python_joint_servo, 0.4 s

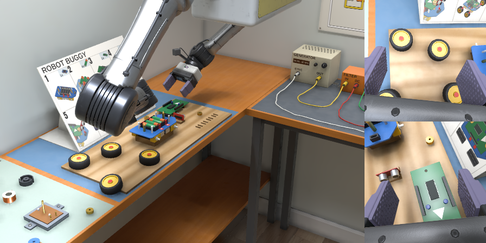R joints 33 49 -83 75 -29 35 -120, 409 -241 943, 15 83 -54, 98 -18 0, 80. L joints -5 55 -58 125 -32 -51 -100, 311 224 1038, 78 -17 -61, -21 -98 0, 94. Torso joints 639. Base. Camera -602 1199 1672, 51 -74 -44, -83 -56 -1
right.servo_j([0.567, 0.859, -1.445, 1.315, -0.514, 0.610, -2.098])
right.gripper.move(0.080)
left.servo_j([-0.080, 0.957, -1.020, 2.186, -0.566, -0.896, -1.748])
left.gripper.move(0.094)
torso.move(0.639)
base.move(0.000, 0.000, 0.000)

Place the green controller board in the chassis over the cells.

right.servo_j([0.615, 0.783, -1.455, 1.066, -0.555, 0.913, -2.193])
left.servo_j([-0.080, 0.955, -1.020, 2.186, -0.565, -0.896, -1.749])
